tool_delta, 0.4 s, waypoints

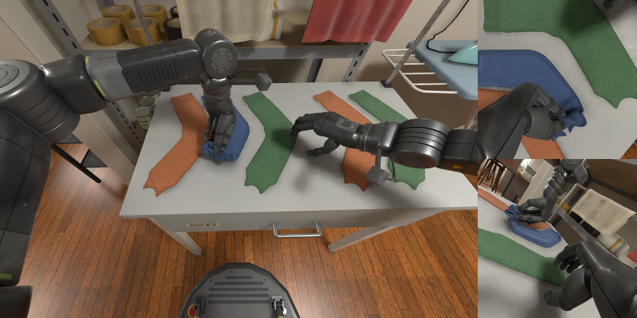R 171 388 320, -35 89 29, -68 -45 58, 47, tips 15 16 125, 21 78 125, 4 78 125, -12 78 122, -28 80 110. L -52 391 306, -25 73 -64, -28 -69 -67, 0, tips 14 -36 125, 22 -52 126, 4 -51 125, -12 -47 121, -28 -49 109. Base. Head 0 46. Camera 1252, 0 82 57, 100 0 0

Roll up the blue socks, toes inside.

R500500500501499501501t500500500i500501500m500500500r500499500l500500500 L500493496478500500499t506462480i497521489m501510494r500500500l500500500 B500501500
